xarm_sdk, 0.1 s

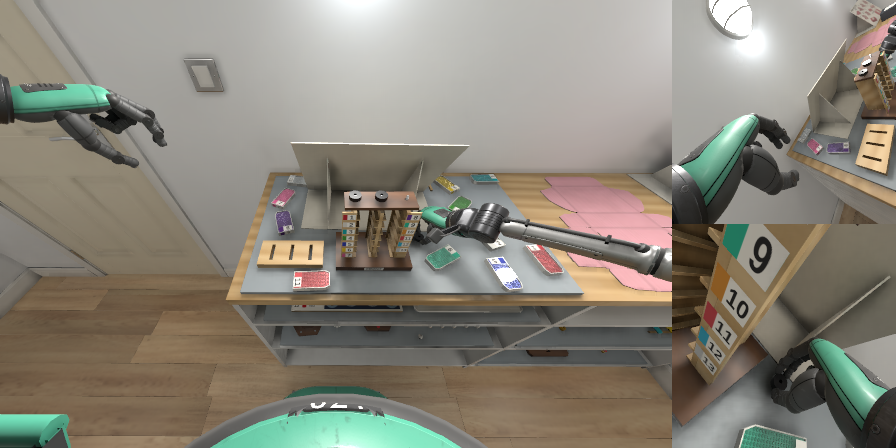R 520 -245 32, 12 5 -99, 93 34 13, 21, tips 15 27 125, 24 63 126, 6 64 125, -10 40 66, -22 39 59. L 466 342 336, 26 -22 -94, -71 61 -34, 42, tips 15 -18 125, 24 -76 126, 6 -76 125, -10 -40 66, -21 -39 60. Base. Head 0 45. Camera 100 0 539, 67 0 -74, 0 -100 0
right.set_servo_cartesian([519.5, -245.1, 31.6, 172.4, -0.1, 109.8])
right.set_gripper_position(190)
right.move_thumb(14.7, 27.0, 124.9)
right.move_index(23.9, 63.1, 126.1)
right.move_middle(6.1, 63.7, 125.4)
right.move_ring(-9.6, 39.9, 65.9)
right.move_little(-21.6, 39.3, 59.1)
left.set_servo_cartesian([465.8, 341.7, 336.2, -160.1, 0.3, -130.4])
left.set_gripper_position(374)
left.move_thumb(15.1, -18.3, 124.5)
left.move_index(23.9, -75.6, 125.7)
left.move_middle(6.1, -75.5, 125.4)
left.move_ring(-9.8, -40.0, 65.9)
left.move_little(-20.9, -39.5, 59.6)
base.move(0.0, 0.0, 0.0)
head.move(0.0, 45.0)

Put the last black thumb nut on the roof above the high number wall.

right.set_servo_cartesian([519.4, -245.2, 31.0, 172.5, -0.1, 109.9])
right.set_gripper_position(63)
right.move_thumb(15.8, 33.0, 123.9)
right.move_index(22.9, 59.1, 125.1)
right.move_middle(6.1, 62.7, 125.4)
right.move_ring(-9.7, 39.8, 65.9)
right.move_little(-21.2, 39.5, 58.3)
left.set_servo_cartesian([465.9, 341.6, 336.1, -160.1, 0.3, -130.4])
left.set_gripper_position(375)
left.move_thumb(14.8, -17.8, 124.5)
left.move_middle(6.1, -75.0, 125.5)
left.move_ring(-9.9, -40.4, 65.6)
left.move_little(-21.0, -39.6, 59.4)
